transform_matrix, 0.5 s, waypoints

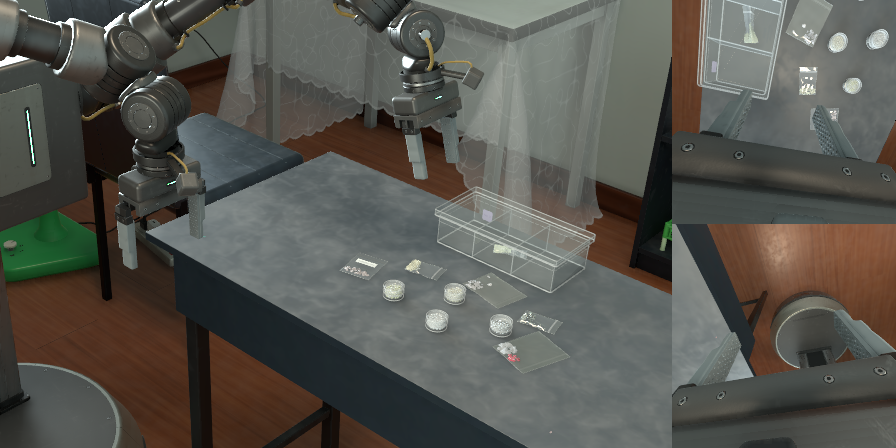R 449 84 109, 0 0 -100, 0 -100 0, 110. L 619 496 158, 28 1 -96, 0 -100 -1, 72. Camera 1464 -699 857, -58 66 -49, 74 67 3
right matrix: 1.000 0.000 0.000 0.449 0.000 -1.000 0.000 0.084 0.000 0.000 -1.000 0.109; gripper: 0.110
left matrix: 0.959 0.001 0.283 0.619 -0.001 -1.000 0.006 0.496 0.283 -0.006 -0.959 0.158; gripper: 0.072

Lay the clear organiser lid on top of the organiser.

right matrix: 1.000 0.000 0.001 0.450 0.000 -1.000 0.000 0.084 0.001 0.000 -1.000 0.109
left matrix: 0.961 0.001 0.277 0.590 0.001 -1.000 0.002 0.483 0.277 -0.002 -0.961 0.171; gripper: 0.110
